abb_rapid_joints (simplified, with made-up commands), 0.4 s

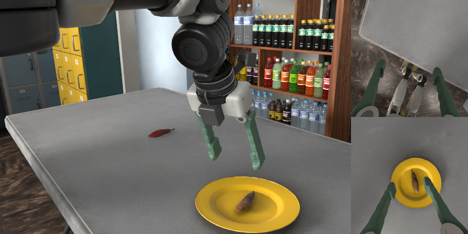R joints 118 72 -83 99 -66 -5 95, 637 -497 855, 40 14 -90, 35 -94 1, 73. L joints 170 40 -110 130 -76 32 -163, 447 252 1019, 0 0 -100, 34 -94 0, 124. Torso joints 318. Camera 221 -931 1123, 52 80 -30, 83 -56 -5
T_ROB_R: MoveAbsJ [118.4,72.1,-82.8,99.2,-65.9,-4.8,94.7], v10, fine, tool0;
T_ROB_R: g_MoveTo 73.5;
T_ROB_L: MoveAbsJ [169.9,40.0,-110.3,129.6,-75.6,32.0,-162.6], v10, fine, tool0;
T_ROB_L: g_MoveTo 124.0;
Set_torso [317.9];

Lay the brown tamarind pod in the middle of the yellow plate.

T_ROB_R: MoveAbsJ [121.6,75.6,-79.4,108.0,-72.8,-3.3,100.7], v150, fine, tool0;
T_ROB_R: g_MoveTo 123.9;
T_ROB_L: MoveAbsJ [169.9,40.0,-110.3,129.5,-75.6,32.0,-162.7], v10, fine, tool0;
